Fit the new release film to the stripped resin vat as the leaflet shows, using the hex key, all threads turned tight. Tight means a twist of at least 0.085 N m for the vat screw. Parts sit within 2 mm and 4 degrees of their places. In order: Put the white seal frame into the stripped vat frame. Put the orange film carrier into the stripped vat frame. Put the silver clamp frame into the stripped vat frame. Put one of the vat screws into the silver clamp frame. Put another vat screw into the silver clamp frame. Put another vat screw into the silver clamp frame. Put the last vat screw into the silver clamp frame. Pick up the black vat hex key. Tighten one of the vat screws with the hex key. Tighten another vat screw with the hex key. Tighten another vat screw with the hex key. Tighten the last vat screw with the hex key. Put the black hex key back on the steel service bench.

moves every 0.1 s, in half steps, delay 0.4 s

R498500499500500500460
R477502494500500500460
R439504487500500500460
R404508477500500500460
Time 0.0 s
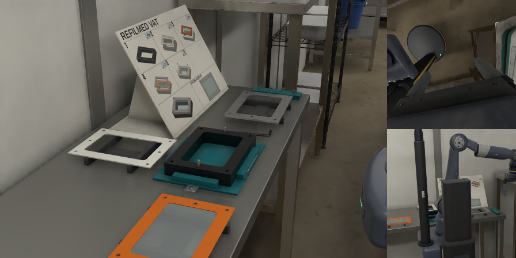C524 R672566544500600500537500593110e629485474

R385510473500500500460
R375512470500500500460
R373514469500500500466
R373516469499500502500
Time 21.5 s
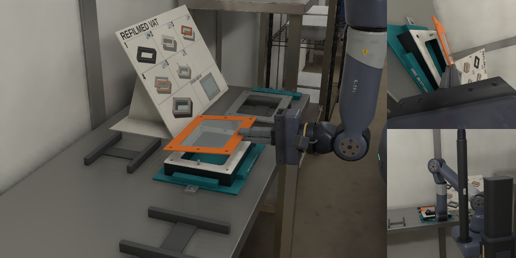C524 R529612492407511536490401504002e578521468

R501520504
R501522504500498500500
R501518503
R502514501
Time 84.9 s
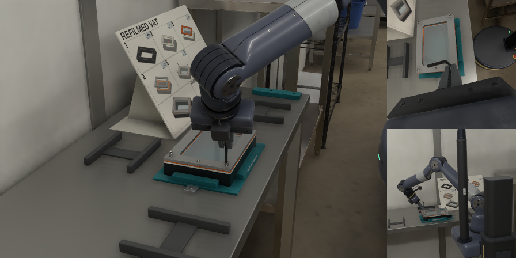C524 R520607469511581557598500481005e580518471

R502496501
R502494501
R502496501
R502500501
R502504501
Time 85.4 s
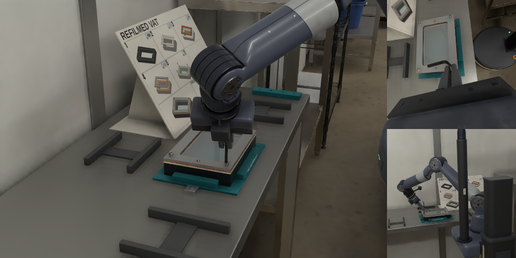C524 R520607469511581557598500481005e580518471

R502504501
R502504501
R502502501
hold
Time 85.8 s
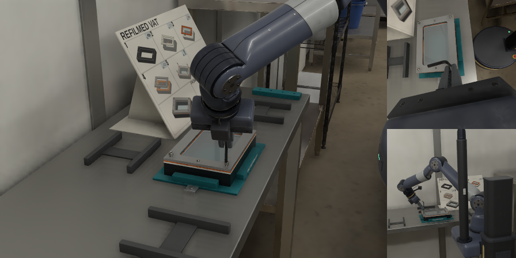C524 R520607469511582557598500481005e580518470

hold
R502498501500500500519
hold
hold
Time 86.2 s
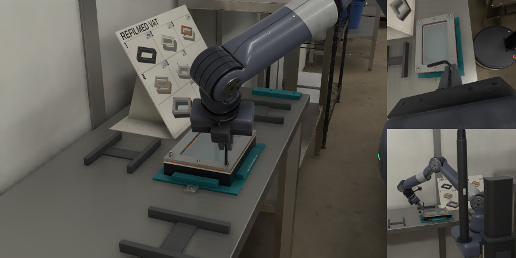C524 R520608469511582557598500481005e580519470

hold
hold
hold
R501492496
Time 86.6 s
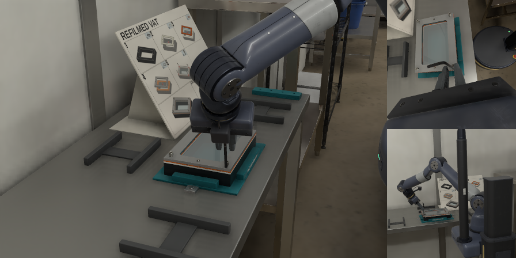C524 R520608469511582557598500481024e580519470

R499480485
R499456479
R499428483
R499426491495486490500
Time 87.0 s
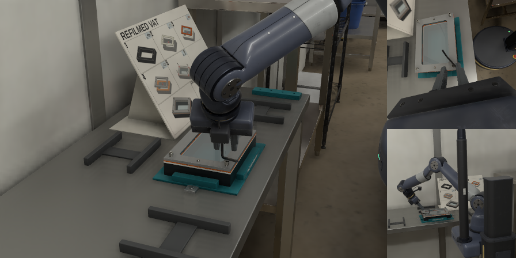C524 R520608468511582557598500481024e580519470

R499450502488462473500
R501474511481440460500
R501490511478426453500
R501496509476416450500
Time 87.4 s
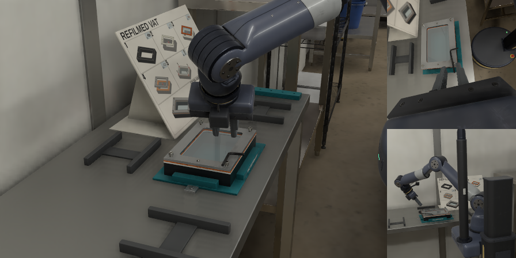C524 R519595464511582556599497485024e582516470

R502500507476412452500
R502498507475412454500
R502498507474410456500
R503500505474410458500
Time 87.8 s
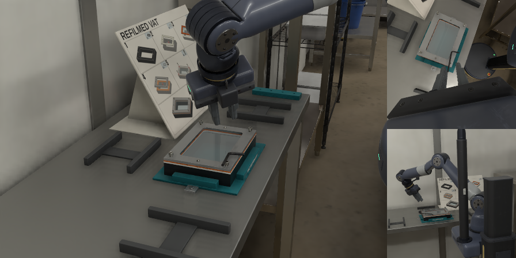C524 R519592466512587548586466539024e584512474

R503500505475410460500
R501500504474408462500
R503500505475406467500
R502500507474406470500
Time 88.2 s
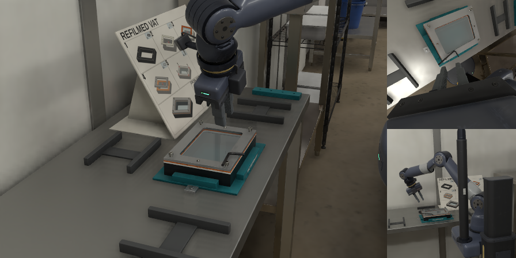C524 R519592467513592538519460590024e585510477

R502498507474406470500
R502500507475406473500
R501500504476406477500
R501498504475406479500
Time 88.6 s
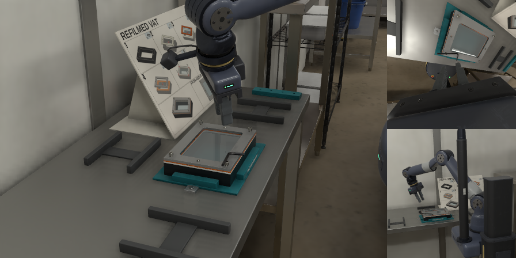C524 R519592468513595529455479587024e586507481

R501498504475404481500
R502500507476404484500
R502500507475404488500
R501500504476404490500
